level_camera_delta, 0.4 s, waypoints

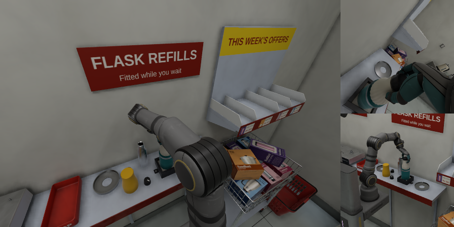R -21 458 459, 0 100 0, 95 0 31, 36, tips 13 15 104, 18 64 105, 3 63 105. Base. Camera 653, 0 54 84, 100 0 0

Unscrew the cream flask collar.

R500502500500446500485t500521495i499485497m501491498 B500500500
